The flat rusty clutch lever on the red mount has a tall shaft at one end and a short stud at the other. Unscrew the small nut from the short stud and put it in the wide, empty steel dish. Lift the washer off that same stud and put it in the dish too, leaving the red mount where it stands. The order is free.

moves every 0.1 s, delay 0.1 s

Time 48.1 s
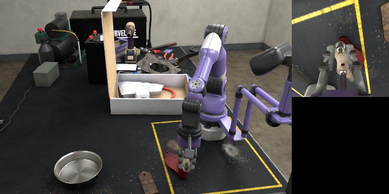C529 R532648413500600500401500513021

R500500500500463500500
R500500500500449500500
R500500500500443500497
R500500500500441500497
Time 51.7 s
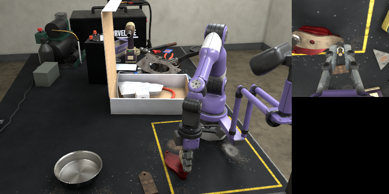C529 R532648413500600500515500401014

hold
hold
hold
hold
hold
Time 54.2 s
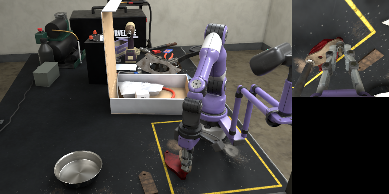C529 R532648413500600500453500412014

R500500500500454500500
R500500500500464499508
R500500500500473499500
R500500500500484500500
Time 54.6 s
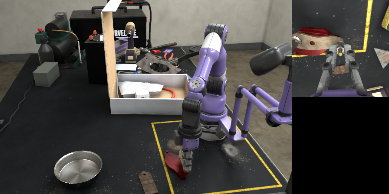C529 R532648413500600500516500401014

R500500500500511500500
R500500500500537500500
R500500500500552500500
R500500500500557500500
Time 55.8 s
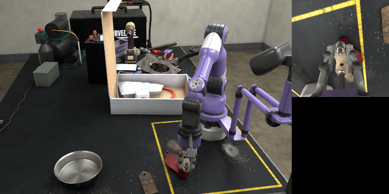C529 R532648413500600500400500509022

R500500500500489500500
R500499500500462500500
R500500500500448500500
R500500500500443500500
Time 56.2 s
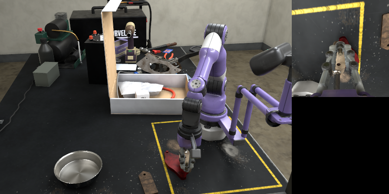C529 R532648413500600500402500480014

R500500500500442500497
R500500500500442500497
R500499500500443500497
R500499500500445500500
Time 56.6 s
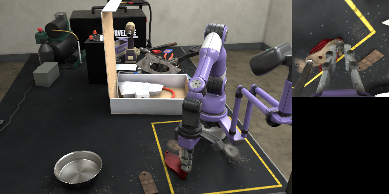C529 R532648413500600500453500412014

R500500500500454500500
R500500500500464500508
R500500500500473500500
R500500500500484500500
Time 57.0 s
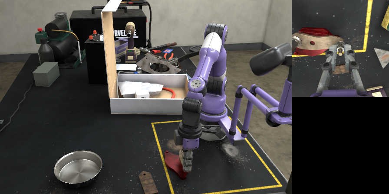C529 R532648413500600500516500401014

R500500500500511500500
R500500500500538500500
R500500500500552500500
R500500500500557500500
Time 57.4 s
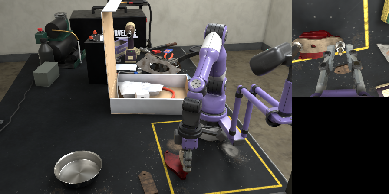C529 R532648413500600500487500401022

R500500500500558500500
R500500500500558500500
R500500500500557500500
R500500500500555500500
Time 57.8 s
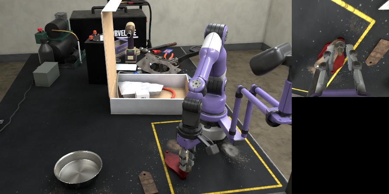C529 R532648413500600500415500447022

R500500500500546500500
R500500500500535500489
R500500500500527500500
R500500500500516500500
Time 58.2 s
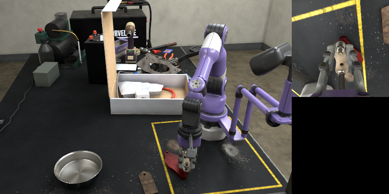C529 R532648413500600500400500509022

R500500500500489500500
R500500500500463500500
R500500500500449500500
R500500500500443500500
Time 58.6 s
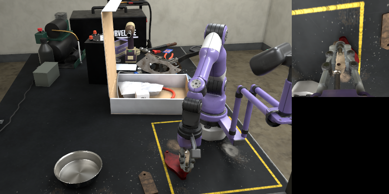C529 R532648413500600500402500481014

R500500500500441500497
R500500500500442500497
R500500500500443500497
R500500500500445500497
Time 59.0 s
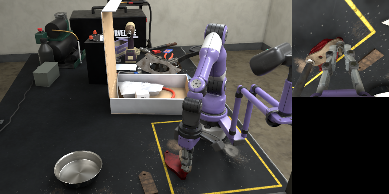C529 R532648413500600500453500412014

R500500500500454500497
R500500500500464500508
R500500500500473500500
R500500500500481500500
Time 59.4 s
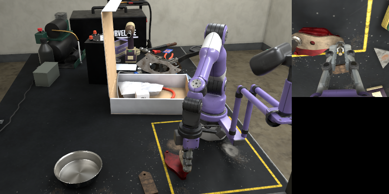C529 R532648413500600500516500401014

R500500500500489500500
hold
hold
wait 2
R500500500500522500500
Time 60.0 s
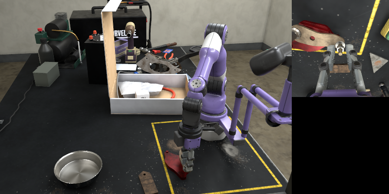C529 R532648413500600500529500404022

R500500500500543500500
R500500500500553500500
R500500500500557500500
R500500500500558500500
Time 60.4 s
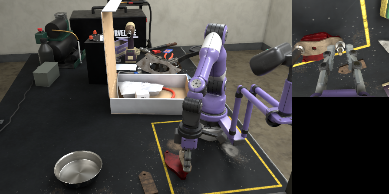C529 R532648413500600500476500403022

R500500500500558500500
R500500500500557500500
R500500500500555500500
R500500500500546500500
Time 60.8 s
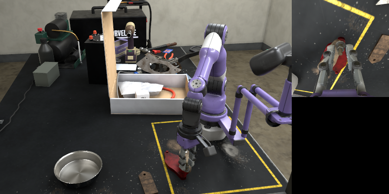C529 R532648413500600500410500457022

R500500500500536500489
R500500500500527500500
R500500500500516500500
R500500500500489500500
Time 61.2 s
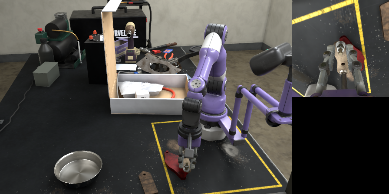C529 R532648413500600500401500514022

R500500500500462500500
R500500500500448500500
R500500500500443500500
R500500500500442500497
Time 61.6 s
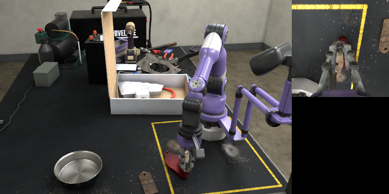C529 R532648413500600500405500470014

R500500500500442500497
R500500500500443500497
R500500500500445499497
R500500500500454499497
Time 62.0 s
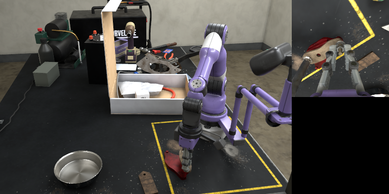C529 R532648413499600500463500407014

R500500500500464500510
R500500500500473500508
R500500500500484500500
R500500500500511500500
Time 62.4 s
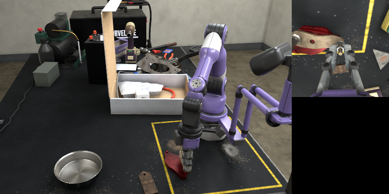C529 R532648413500600500516500401014

R500500500500538500500
R500500500500552500500
R500500500500557500500
R500500500500558500500
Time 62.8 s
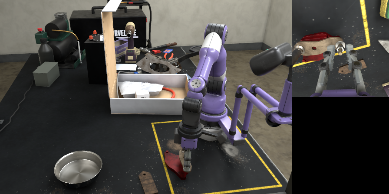C529 R532648413500600500476500403022

R500500500500558500500
R500500500500557500500
R500500500500555500500
R500500500500546500500
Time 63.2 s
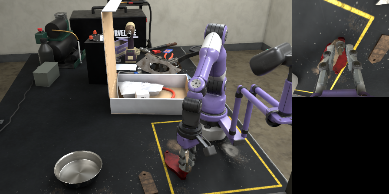C529 R532648413500600500410500457022

R500500500500536500489
R500500500500527500500
R500500500500516500500
R500499500500489500500
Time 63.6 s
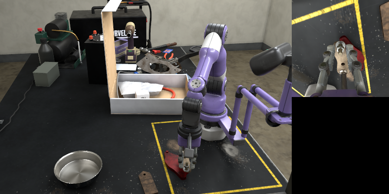C529 R532648413500600500401500514022

R500499500500462500500
R500500500500448500500
R500500500500443500500
R500500500500442500497
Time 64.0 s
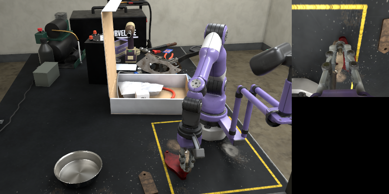C529 R532648413500600500405500470014

R500500500500442500497
R500500500500443500497
R500500500500445500497
R500500500500454500500
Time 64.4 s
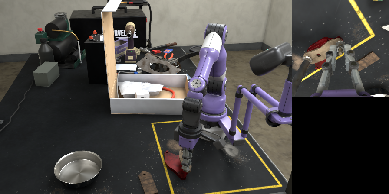C529 R532648413500600500463500407014

R500500500500464500508
R500500500500473500500
R500500500500484500500
R500500500500511500500
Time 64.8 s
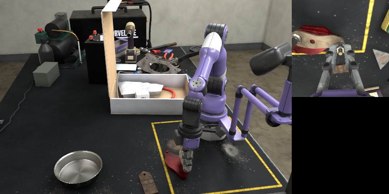C529 R532648413500600500520500402014

R500500500500538500500
R500500500500552500500
R500500500500557500500
R500500500500558500500
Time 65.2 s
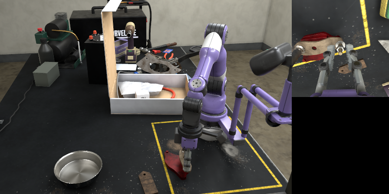C529 R532648413500600500476500403022

R500500500500558500500
R500500500500558500500
R500500500500555500500
R500500500500546500500
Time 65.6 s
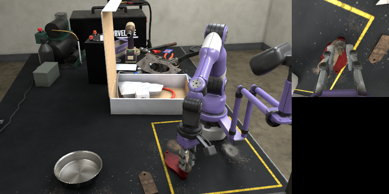C529 R532648413500600500410500457022

R500500500500536500489
R500500500500527500500
R500500500500516500500
R500500500500489500500
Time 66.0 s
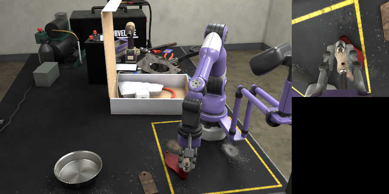C529 R532648413500600500401500514022

R500500500500462500500
R500500500500448500500
R500500500500443500500
R500500500500442500497
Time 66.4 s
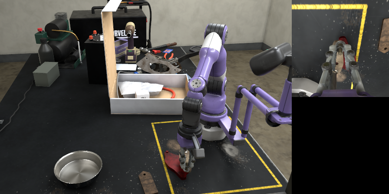C529 R532648413500600500405500470014

R500500500500441500497
R500500500500442500497
R500500500500445499497
R500500500500455499497
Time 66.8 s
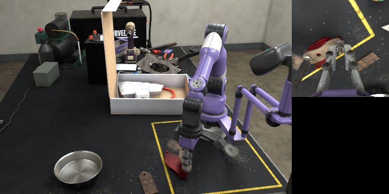C529 R532648413499600500463500407014

R500500500500464500510
R500500500500473500508
R500500500500480500500
R500500500500489500500
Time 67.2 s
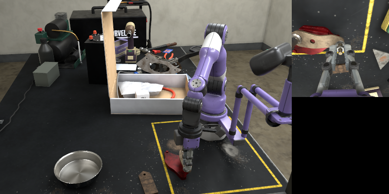C529 R532648413500600500520500402015

hold
hold
hold
hold
R500500500500522500500
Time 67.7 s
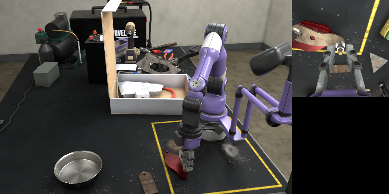C529 R532648413500600500529500404022

R500500500500544500500
R500500500500553500500
R500500500500556500500
R500500500500558500500
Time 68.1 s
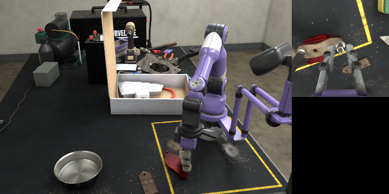C529 R532648413500600500466500406022

R500500500500558500500
R500500500500558500500
R500500500500555500500
R500500500500546500500
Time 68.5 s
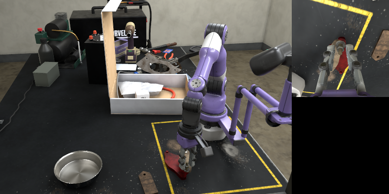C529 R532648413500600500406500467022

R500500500500536500489
R500500500500527500500
R500500500500516500500
R500500500500489500500
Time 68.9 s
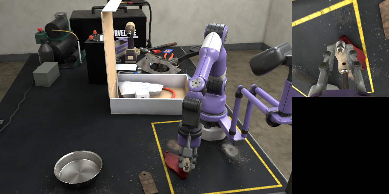C529 R532648413500600500401500514022

R500500500500462500500
R500500500500448500500
R500500500500443500500
R500500500500442500496
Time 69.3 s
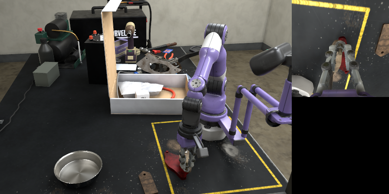C529 R532647413500600500409500460014

R500500500500442500505
R500500500500443500500
R500500500500445500500
R500500500500454500500
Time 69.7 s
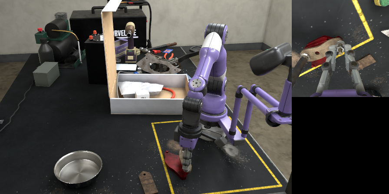C529 R532647413500600500473500404014

R500500500500464500510
R500500500500473500507
R500500500500484500500
R500500500500511500500
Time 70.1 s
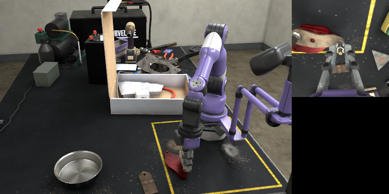C529 R532647413500600500522500403014

R500500500500537500500
R500500500500552500500
R500500500500557500500
R500500500500558500500
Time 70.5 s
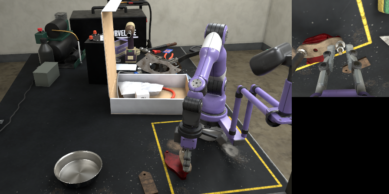C529 R532647413500600500466500406021

R500500500500559500500
R500500500500558500500
R500500500500555500500
R500500500500545500500
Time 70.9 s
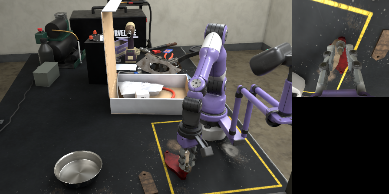C529 R533647413500600500406500467021

R500500500500535500490
R500500500500527500500
R500500500500516500500
R500500500500489500500
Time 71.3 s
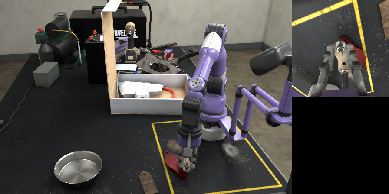C529 R533647413500600500401500514021

R500499500500463500500
R500499500500448500500
R500500500500443500500
R500500500500442500495
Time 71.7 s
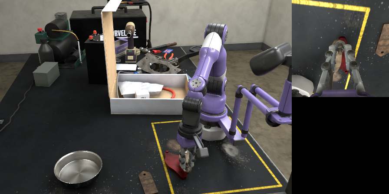C529 R532647413500600500405500470015

R500500500500442500500
R500500500500442500500
R500500500500445500500
R500499500500455500500
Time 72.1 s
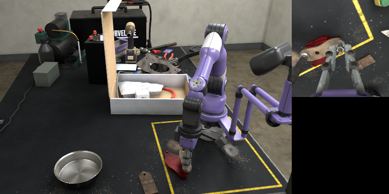C529 R532647413500600500473500404015

R500499500500464499510
R500500500500473499507
R500500500500484500500
R500500500500511500500
